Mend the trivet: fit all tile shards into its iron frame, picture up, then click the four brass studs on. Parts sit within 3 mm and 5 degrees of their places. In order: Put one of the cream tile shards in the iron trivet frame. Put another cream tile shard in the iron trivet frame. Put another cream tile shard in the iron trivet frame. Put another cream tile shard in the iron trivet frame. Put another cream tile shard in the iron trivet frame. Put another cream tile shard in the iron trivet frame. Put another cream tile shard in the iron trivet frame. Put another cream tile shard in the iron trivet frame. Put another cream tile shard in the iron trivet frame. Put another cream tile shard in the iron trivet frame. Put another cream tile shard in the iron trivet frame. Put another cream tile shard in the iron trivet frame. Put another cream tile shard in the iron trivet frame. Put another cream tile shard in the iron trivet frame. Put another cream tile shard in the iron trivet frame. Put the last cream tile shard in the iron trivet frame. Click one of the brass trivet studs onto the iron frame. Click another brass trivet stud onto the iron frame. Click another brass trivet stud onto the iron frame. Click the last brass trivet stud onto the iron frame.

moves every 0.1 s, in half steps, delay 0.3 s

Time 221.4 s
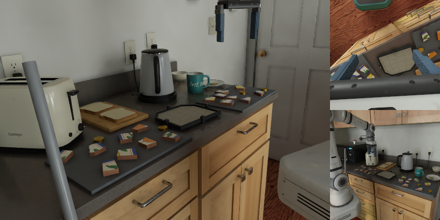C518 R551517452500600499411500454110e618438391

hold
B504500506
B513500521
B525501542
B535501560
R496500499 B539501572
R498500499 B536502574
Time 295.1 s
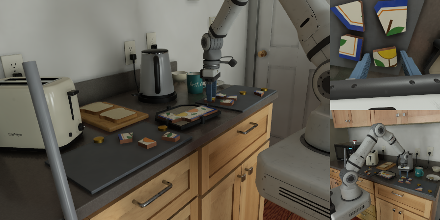C518 R546584530500600499459499409053e576462467

hold
R500498500500500500493
R500490500500500500504
R500476497
R494452492500502500500
R485436481500506500500
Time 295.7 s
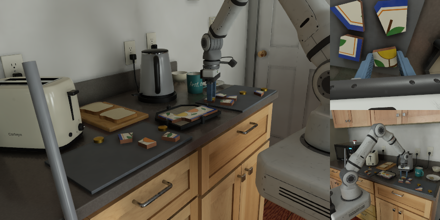C518 R546583530500600499459499409046e576462467

R462442456500516500500
R439464428500524500500
R419484408500530500500
R413496400500534500500
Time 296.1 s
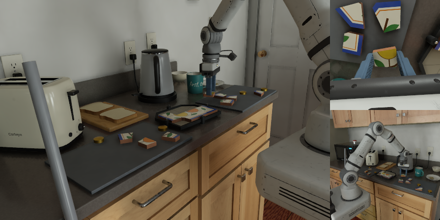C518 R544574527500600500457500410046e577457460

R411508396499536501500
R411516396499534501500
R416524403499532501500
R426526415499528501500
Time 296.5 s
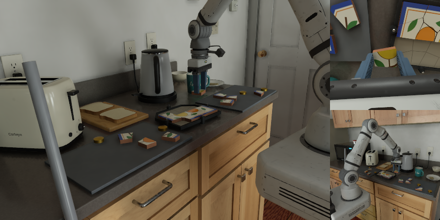C518 R528571509501600500438501422046e571453449

R448520442499520501500
R471512467500512500500
R490506487
R498502496
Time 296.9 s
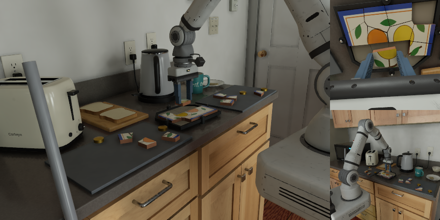C518 R512575490500600500423500437046e563454443

R500500500499500501500
hold
hold
R501506501
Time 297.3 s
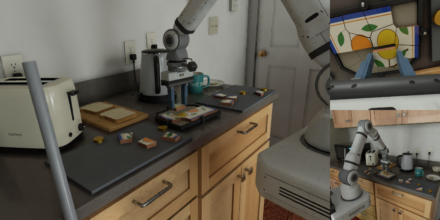C518 R509576487501600500420500439046e562454443

R501512501
R501518501
R500516500
R500512497
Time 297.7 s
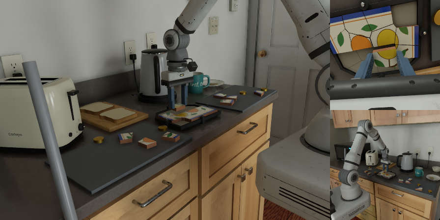C518 R509577487500600499420500439046e562455444

R500508497
R500508497
R500506500
R500504500
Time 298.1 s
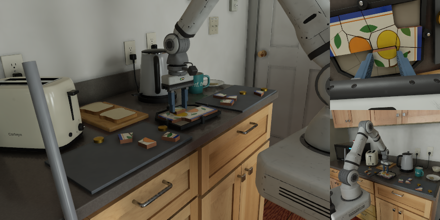C518 R509580487500600499420500439046e560456445

hold
hold
hold
R500500500500500500510
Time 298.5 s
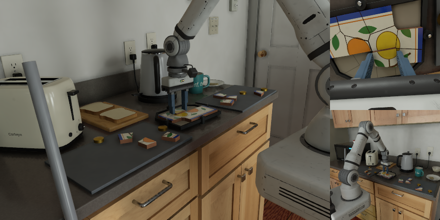C518 R509582487500600499420500439046e560456445

R500500500500500500504
hold
hold
R500494500
R500486500
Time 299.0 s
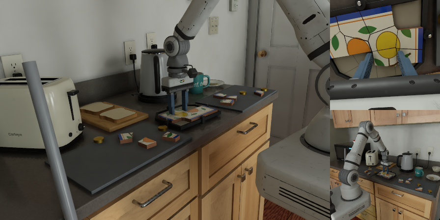C518 R509582487500600499420500439050e560457445

R498468496
R495448487
R487444465501498499496
R473458436501494499500
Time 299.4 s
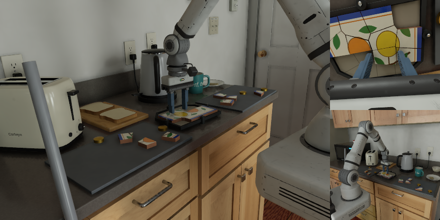C518 R509579487500600499420500439050e561455444

R460478409500492500500
R454492395499490501500
R452500388499490501500
R452502385500490500500
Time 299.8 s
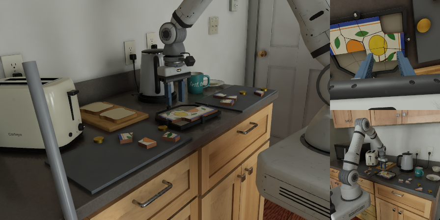C518 R504570475500600500423500437046e563451435

R451506384500492500500
R452514385500492500500
R454522392499490501500
R455528399497490500500
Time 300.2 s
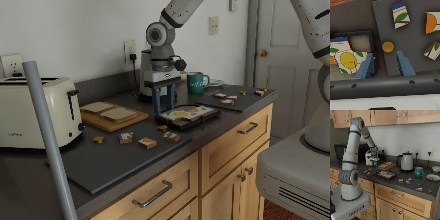C518 R494570452500600501427501432046e560450426

R466526420497494500500
R478520451499496501500
R491510478
hold
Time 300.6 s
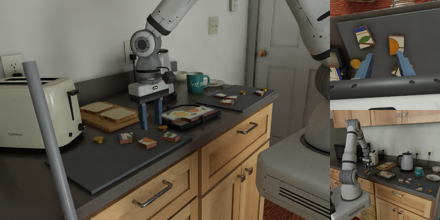C518 R486575432501600500431501428046e553453418

R500500497
R500500500
hold
R500506500
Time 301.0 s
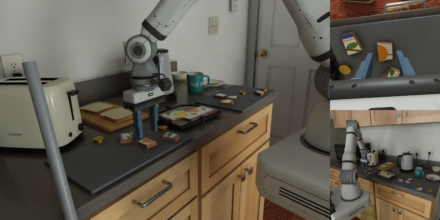C518 R484577429500600500432500427046e551454417

R500516500
R500524500
R500528500
R500524500
R500516500
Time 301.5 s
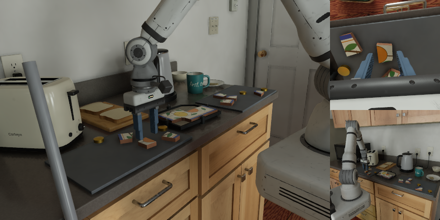C518 R484580429500600500432500427046e550455417

R500508500500500500481
hold
hold
hold
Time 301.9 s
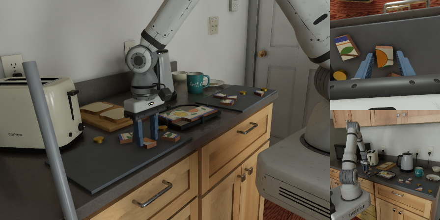C518 R484583429500600500432500427043e547456418

hold
R500500500500500500493
R500494500500500500504
R500484500
R502462504500502500500
R506438511500508500500
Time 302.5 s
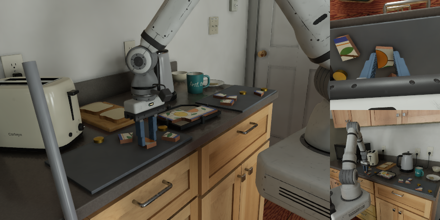C518 R484583429500600500432500427033e547456418

R516432532500522500500
R531448560500542500500
R543472588500560500500
R549490602501570499500
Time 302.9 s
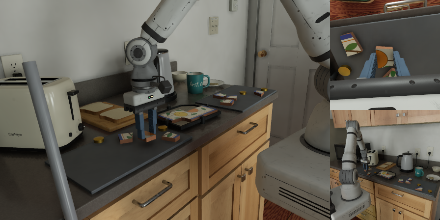C518 R485574431500600500429500430033e554452418

R552498608501572499500
R553500606501574499500
R555500608500574500500
R553500609500574500500
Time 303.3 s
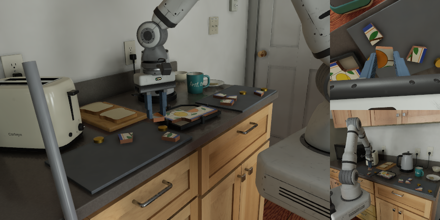C518 R494569448500600500406500465033e561450425

R552506608501574499500
R552516608501574499500
R550524604501572499500
R546528597501566501500
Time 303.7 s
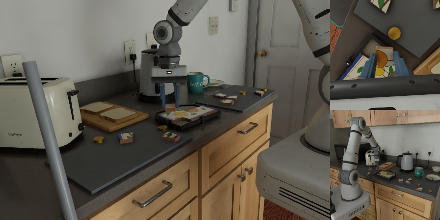C518 R505569470500600499402500517033e565450434

R536528576503552500500
R524520548501532499500
R510510521501516499500
R503502506
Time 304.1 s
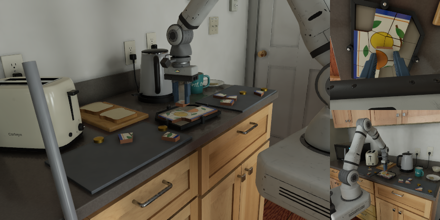C518 R515574491500600499421500562033e565454445

hold
hold
R500506500
R500512500
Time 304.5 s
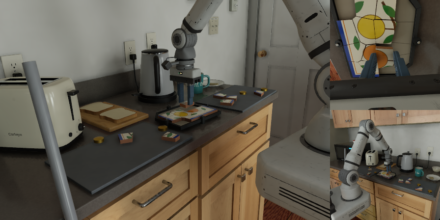C518 R517576495501600500429501570033e565454446

R500516500
R500516500
R501512499
R501510496
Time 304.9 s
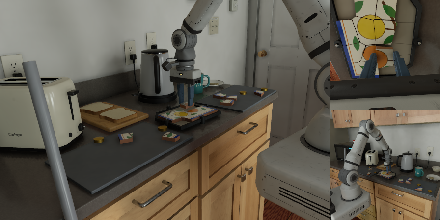C518 R517578495501600500428501570033e564455447

R500508497
R499508499
hold
hold
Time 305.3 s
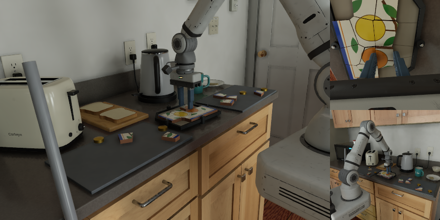C518 R517581495501600500428501570033e563456448

hold
R500500500500500500510
R500500500500500500504
hold
hold
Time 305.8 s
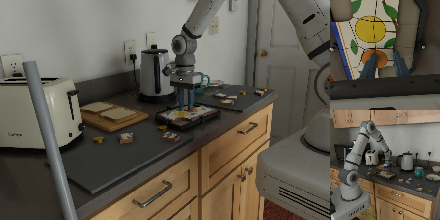C518 R517582495501600500428501570033e563456448

R501498499
R500490500
R501480501
R507462504499496501500
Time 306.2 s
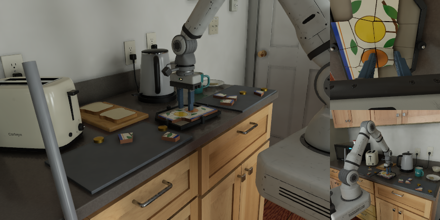C518 R517582495501600500428501570037e563456448

R520448511499486501538
R547452526500466500500
R573470539500448500500
R593488550500434500500
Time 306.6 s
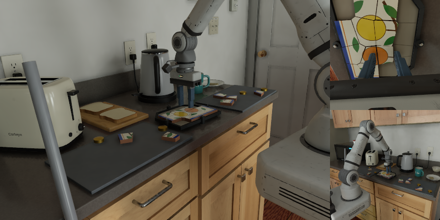C518 R518576495500600499427501568037e567454446

R604498556500426500500
R609508557501420499500
R606516557501422499500
R599524553501426499500
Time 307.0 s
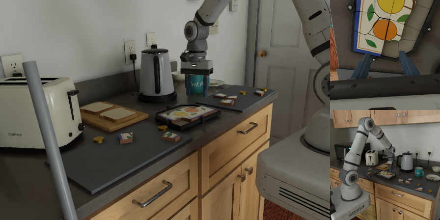C518 R533571504500600499407500536065e576451448

R587526548501434499500
R562522534500454497500
R534514519499474499500
R513506507
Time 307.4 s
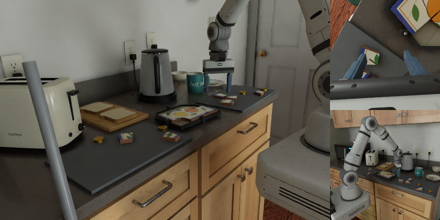C518 R554574515499600500401499484075e584452454

hold
R500500500501500499500
hold
hold
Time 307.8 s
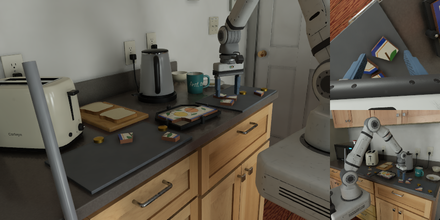C518 R560577518500600499406499467075e585453456

R500510497
R499520499
R500528500
R500528500
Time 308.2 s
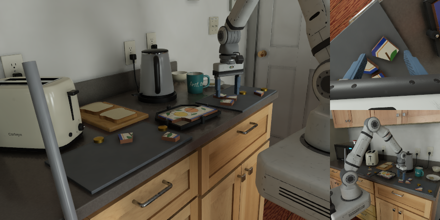C518 R560577518500600499406500467075e585453457

R500520500
R500512500500500500482
hold
R500502500
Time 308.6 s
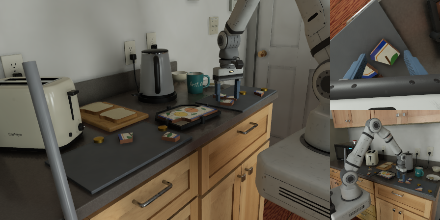C518 R560582518500600499406500467075e583455460

hold
hold
hold
R500498500
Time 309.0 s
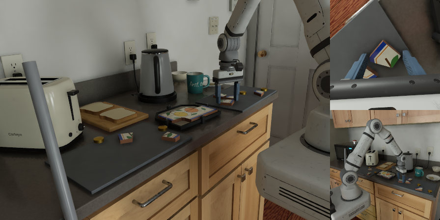C518 R560584518500600499406500467063e583455460

R500490500500500500494
R500478500500498500500
R493456496500492500500
R480442492500480500500
R450448480500452500500
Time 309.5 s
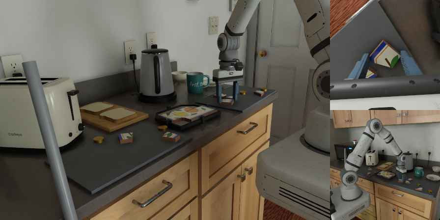C518 R560582518500600499406500467062e584455459

R422468469500426500500
R400492463500404500500
R393508458499394501500
R396520458499398501500
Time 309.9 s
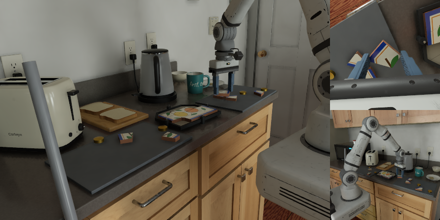C518 R551572515500600500420500440062e582451452

R406522462499410501500
R433516475500436500500
R464508485500464500500
R489504495500486500500
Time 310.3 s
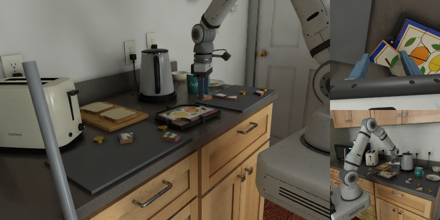C518 R530575507500600499478499402062e572454451

hold
hold
hold
R500498500
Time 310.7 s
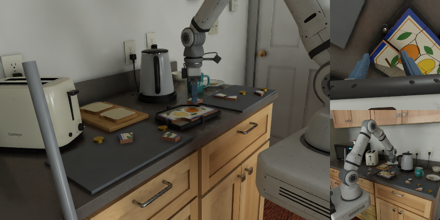C518 R525577505501600499495499400062e569455451

hold
R500502500
R501510501500498503500
R501516501
R500516500500500500500
R500514497
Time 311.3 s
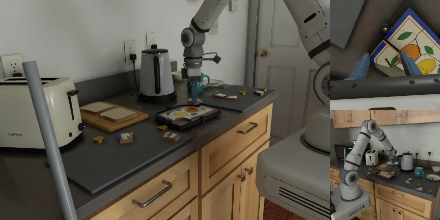C518 R525577505500600499495499400062e569455452

R498510496
R500508497
R501506499
R501506499
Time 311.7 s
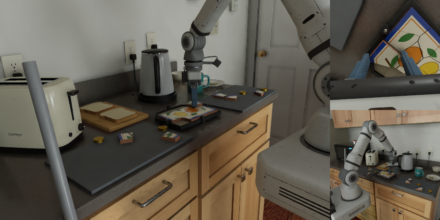C518 R525580505500600499495499400062e567457453

hold
hold
hold
R500500500500500500510
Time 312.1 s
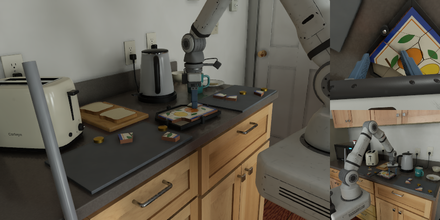C518 R525582504500600499495499400062e567457453

R500500500500500500504
hold
R500498500
R500494500
R500486500
R503472503500502500500
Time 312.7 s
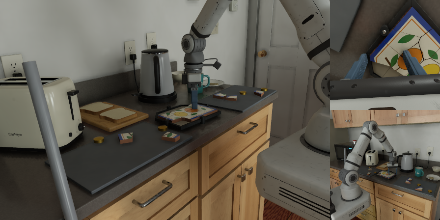C518 R525582504500600499495499400066e567457453

R510454510500506500500
R526448528500516500486
R546460550500528500500
R565480571500540500500
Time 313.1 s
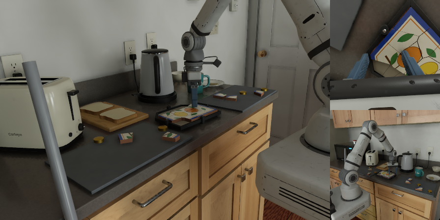C518 R526578505500600499494499400066e569455451

R578494583500548500500
R583504587500550500500
R584512589500550500500
R578520586501550499500
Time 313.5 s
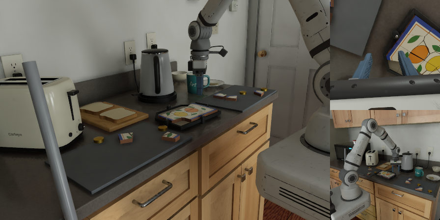C518 R536571516500600499473499404052e576455455

R574526579501546499500
R558524561501536499500
R538516539500522500500
R517508519500510500500
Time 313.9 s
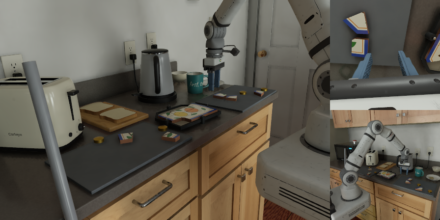C518 R552574534500600499441499420052e581460466

R506502506501504499500
hold
hold
hold
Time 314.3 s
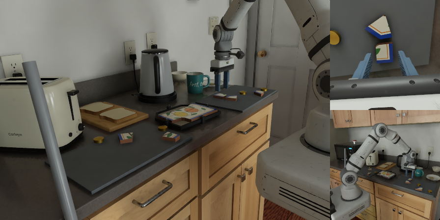C518 R560577541500600499430499429052e583463470

R500512500
R500522500
R500528500
R500526500
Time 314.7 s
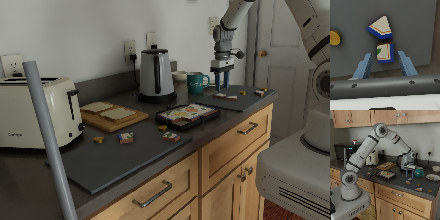C518 R559577541500600500430500429052e583463470

R501520499
R500514500501500501481
R500506500
hold
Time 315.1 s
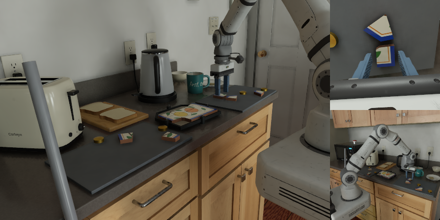C518 R559582541500600500430500429052e582465472

hold
hold
hold
R500496500500500500493
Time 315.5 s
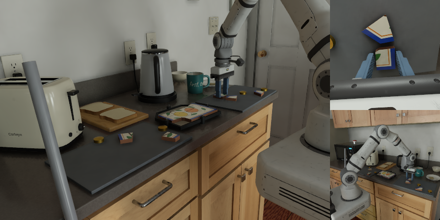C518 R559584541500600500430500429039e582465473

R500488500500500500504
R499474499
R496450490500494500500
R487430476500486500500
R468436447499470499500
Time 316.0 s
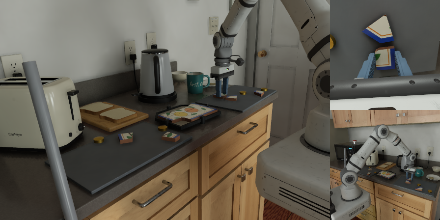C518 R559582541500600500430500429038e583464471

R447460419499452499500
R431484395500438500500
R425494384499432501500
R425498379499430501500
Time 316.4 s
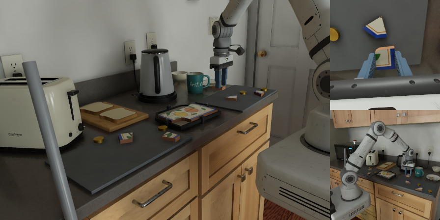C518 R555570534500600500441500419039e582456461

R424500380497430500500
R424500380500428500500
R422502379500428500500
R422510379499428501500
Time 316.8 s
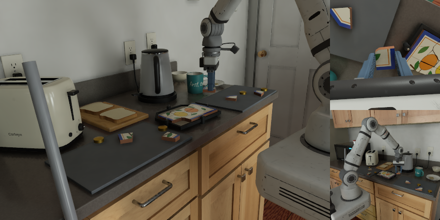C518 R540569510500600500485500401039e577450448

R424520380497430500500
R430528388497434500500
R437530401499442501500
R455524432499460501500
